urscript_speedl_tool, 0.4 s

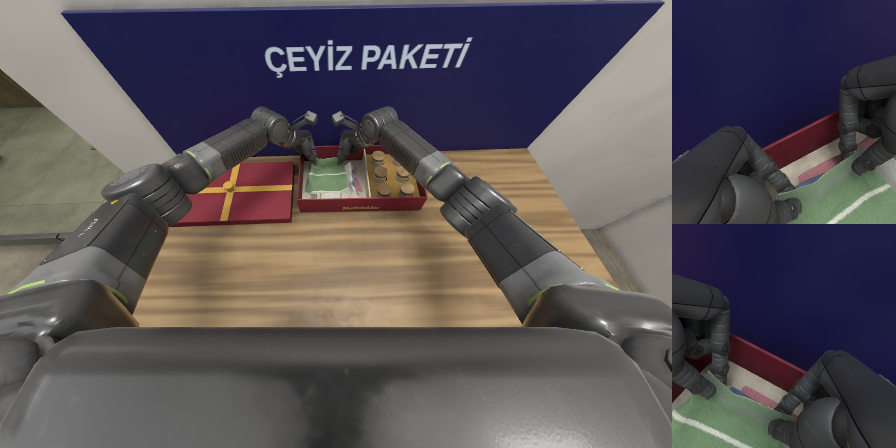R 12 555 559, -36 92 -17, -13 14 98, 0, tips 15 40 125, 16 55 127, 6 45 63, -10 43 56, -22 42 51. L -71 554 559, 37 92 -16, -8 -14 -99, 0, tips 16 -37 125, 16 -53 126, 6 -45 63, -10 -43 56, -22 -42 51. Base. Head 0 60. Camera 617, 0 87 49, 100 0 0

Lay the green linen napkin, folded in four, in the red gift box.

speedl(in_tool([-0.002, 0.007, 0.005, 0.00, 0.00, 0.00]), a=5) # right
rq_move(231) # right
set_thumb([-0.003, -0.060, 0.008]) # right
set_index([-0.008, 0.055, 0.007]) # right
set_middle([0.000, -0.003, 0.025]) # right
set_ring([0.002, -0.004, 0.019]) # right
set_little([0.001, -0.004, 0.020]) # right
speedl(in_tool([-0.002, -0.009, 0.004, 0.00, 0.00, 0.00]), a=5) # left
rq_move(230) # left
set_thumb([-0.005, 0.073, 0.019]) # left
set_index([-0.014, -0.091, 0.023]) # left
set_middle([0.000, 0.003, 0.019]) # left
set_ring([0.001, 0.004, 0.022]) # left
set_little([0.001, 0.006, 0.020]) # left
set_base([0.000, 0.000, 0.000])
set_head([0.00, 0.00])
